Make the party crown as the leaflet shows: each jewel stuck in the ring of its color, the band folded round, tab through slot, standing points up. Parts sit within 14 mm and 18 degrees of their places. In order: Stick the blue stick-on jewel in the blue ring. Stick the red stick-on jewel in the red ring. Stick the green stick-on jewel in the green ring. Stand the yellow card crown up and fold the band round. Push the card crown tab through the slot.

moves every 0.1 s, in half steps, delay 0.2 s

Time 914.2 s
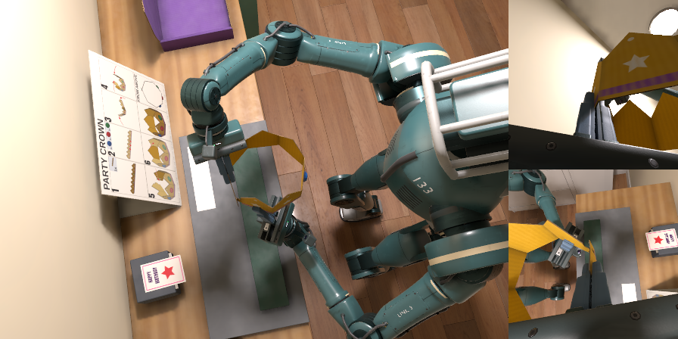C572 R471744321519582446405500467000e500738401 L483756309458410515532501595001e549798241

L490500503
hold
hold
hold
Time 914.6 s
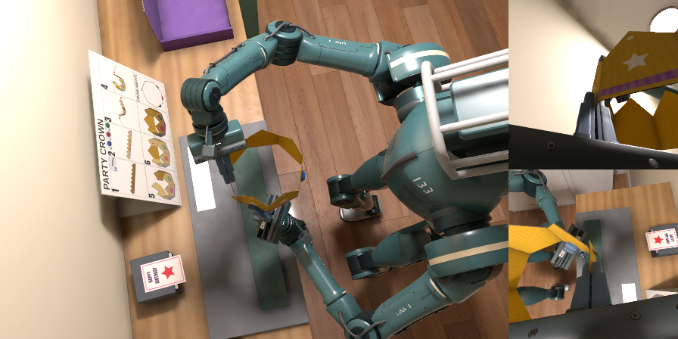C572 R471744321519582446405500467000e500738401 L481756310458410515532501595001e548798242

L502504500502500502523
L506510497
L512524496
R498500502498502500500 L517536494
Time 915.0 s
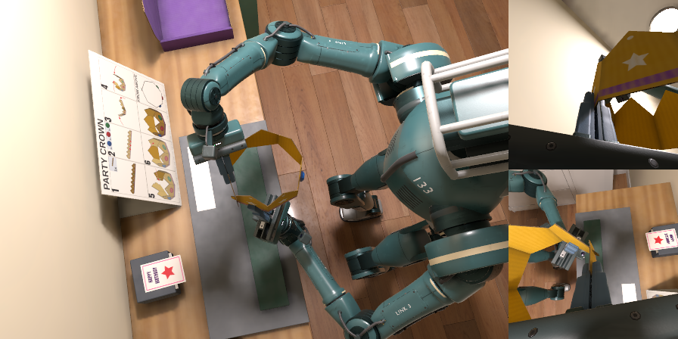C572 R471743320519582446406500467000e500738401 L482757310458410515532501595011e548798242

R495502511500504500500 L521542491502500500500
R491506525500508500500 L523540489
R482512551500514500500 L522534485
R472514576500520500500e515512567 L522524481
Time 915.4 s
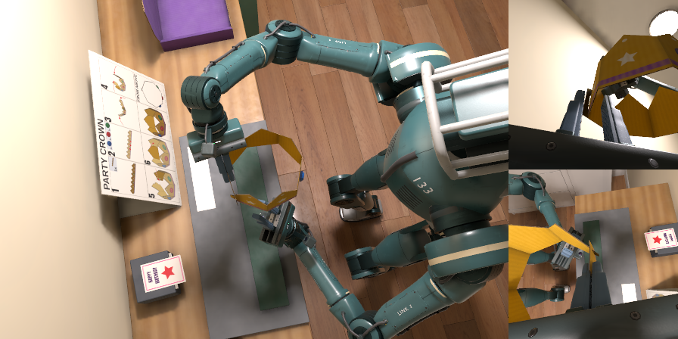C572 R470744323517582445405500470000e500739404 L486765308458410514532500595024e552801241

R466518591500524498500e520514574 L523516479
R464520595500526498500e522514572 L523514477
R462520598500528500500e525518569 L523514475
R463520600500528500500e529514567 L523514477
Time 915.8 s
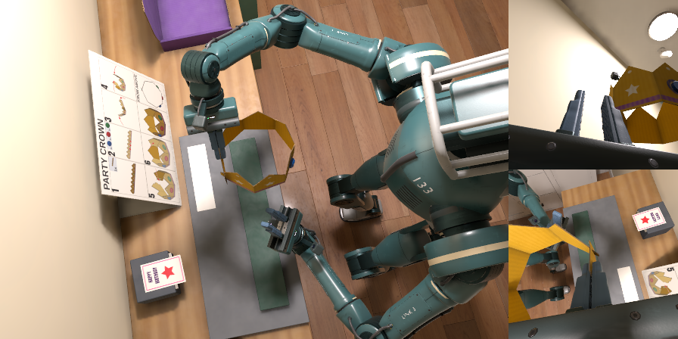C572 R463748340508581442401500486000e504742419 L491770304458410514532500595024e556802237

R466528597500526500500 L519512479
R468536595502524500500 L516508484
R471548588502524500500 L509504491
R477558584500522500500 L503504496
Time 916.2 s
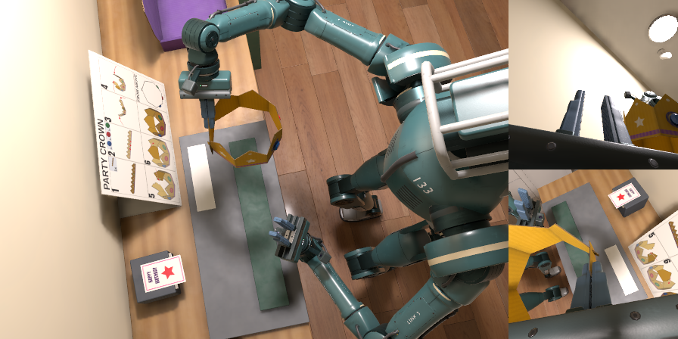C572 R456753361497581442400500506000e510746432 L495772300458410514532500595024e560802233

R480564581500522500500
R481566583500520500500
R480566581500520500500e542518545
R480566581500522500500
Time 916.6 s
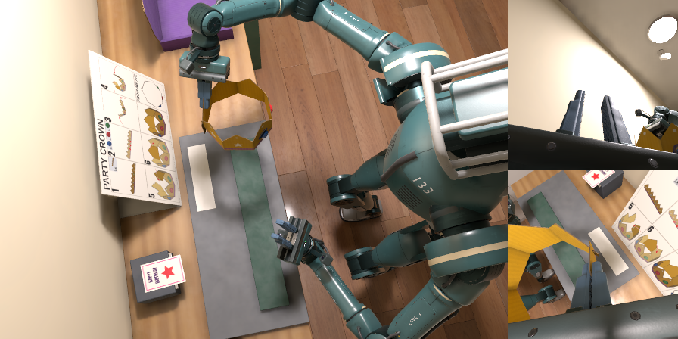C572 R451766378487581443402500522000e518752443 L495772299458410514532500595024e561802233

R480566581502522500500
R481568583502520500500
R481568583500520500500
R481568583500522500500
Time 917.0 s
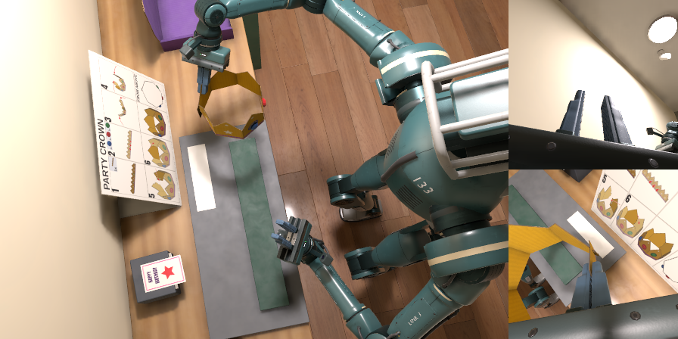C572 R447780396479581446407500537000e526756450 L495772299458410514532500595024e561802233

R481566583500522500500
R481566583500522500500
R481566583500522500500
R480568581502522500500
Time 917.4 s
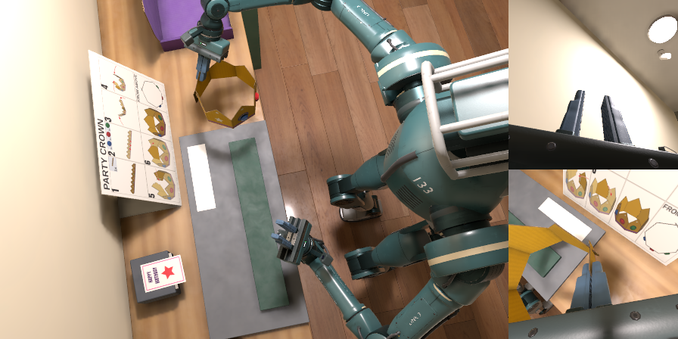C572 R442795413470581450414500551000e532759454 L495772299458410514532500595024e561802233

R482568579502520500500e506508503
R483564571500518500500e502506500
R487562554500514500500
R494560531500508500500
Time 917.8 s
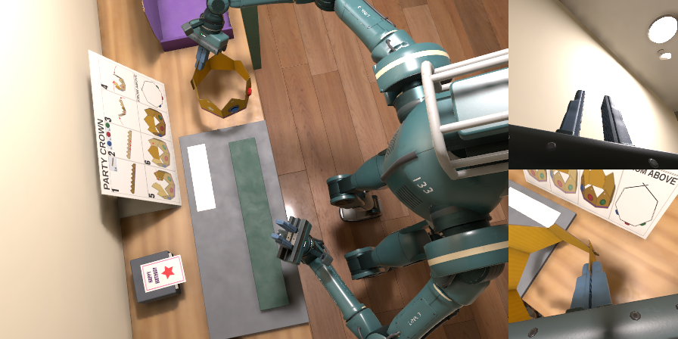C572 R438809430463581455422500563000e534761455 L495772299458410514532500595024e561802233

R498556514500504500500
R499550504
R500540500
R500526498
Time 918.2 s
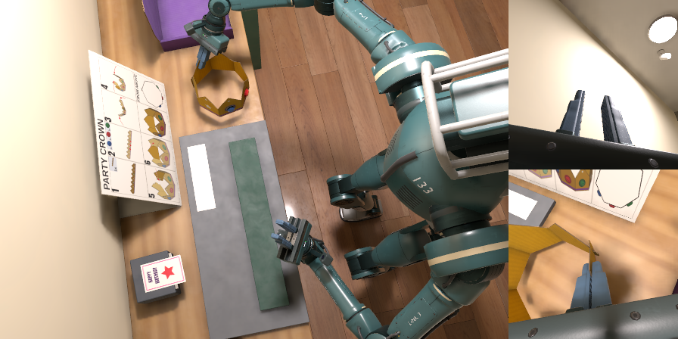C572 R437821434462581456425500566000e533765454 L495772299458410514532500595024e561802233

R500512500
hold
hold
hold
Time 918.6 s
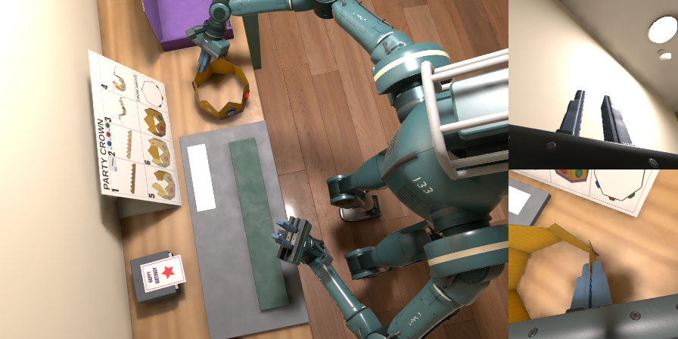C572 R437824434461581456425500566000e532766453 L495772299458410514532500595024e561802233

R500502500
R500504500
R500508498
R500508498
R500506500
R502508502
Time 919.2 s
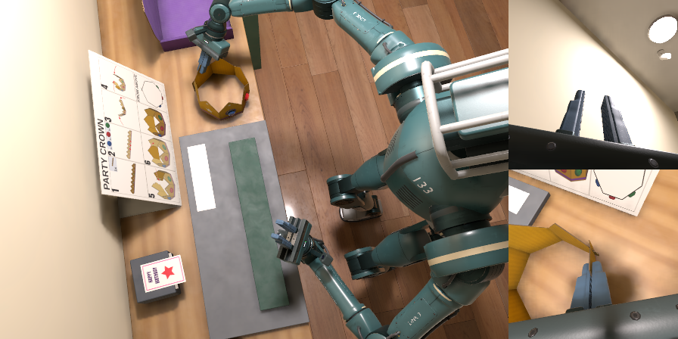C572 R437825434461581456425500566000e532767453 L495772299458410514532500595024e561802233

R502510500
R500500500
hold
hold
hold
